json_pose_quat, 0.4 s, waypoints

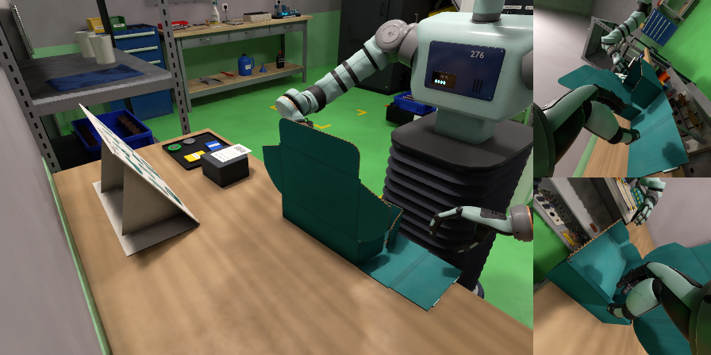R 520 -128 892, 26 2 -97, 4 100 3, 28, tips 12 20 104, 18 62 106, 3 59 105. L 444 219 885, 32 -37 -87, -26 85 -45, 41, tips 13 -13 105, 17 -66 105, 3 -67 105. Base. Camera 1024 428 1355, -48 -71 -52, -81 58 -4
{"right": {"position": [0.520, -0.128, 0.892], "rotation": [0.131, 0.023, 0.991, 0.014], "gripper": 0.028, "thumb": [0.012, 0.020, 0.104], "index": [0.018, 0.062, 0.106], "middle": [0.003, 0.059, 0.105]}, "left": {"position": [0.444, 0.219, 0.885], "rotation": [0.129, -0.166, 0.954, -0.215], "gripper": 0.041, "thumb": [0.013, -0.013, 0.105], "index": [0.017, -0.066, 0.105], "middle": [0.003, -0.067, 0.105]}, "base": [0.000, 0.000, 0.000]}

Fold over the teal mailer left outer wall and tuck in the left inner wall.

{"right": {"position": [0.520, -0.070, 0.892], "rotation": [0.029, 0.074, 0.997, 0.005], "gripper": 0.029, "thumb": [0.013, 0.019, 0.104], "index": [0.018, 0.060, 0.105]}, "left": {"position": [0.429, 0.260, 0.815], "rotation": [0.151, -0.234, 0.899, -0.339], "gripper": 0.042, "thumb": [0.013, -0.012, 0.105], "middle": [0.003, -0.066, 0.105]}}
